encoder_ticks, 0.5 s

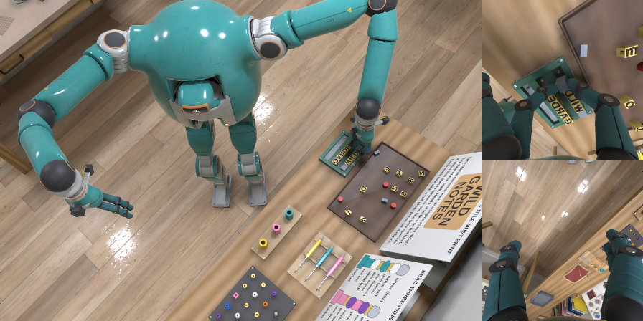R joints 98 56 -59 74 -84 110 132, 529 -228 339, 0 0 -100, 0 100 0, 126, tips 0 -75 146, 12 74 147, -12 74 147. L joints 18 119 -58 121 -87 37 35, 216 527 47, 1 4 -100, 96 29 2, 57, tips 0 15 145, 12 -104 128, -12 -14 148. Torso joints 485. Base. Camera 910 274 1361, -45 -11 -89, 0 99 -12
3167,2680,1376,2888,1092,3297,3547,126,0,-75,146,12,74,147,-12,74,147,2252,3403,1390,3430,1058,2474,2448,57,0,15,145,12,-104,128,-12,-14,148,485,0,0,2048

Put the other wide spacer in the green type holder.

3167,2681,1376,2888,1092,3297,3547,126,0,-75,146,12,74,147,-12,74,147,2248,3393,1386,3423,1057,2469,2458,42,0,10,143,12,-103,128,-12,-6,145,485,0,0,2048
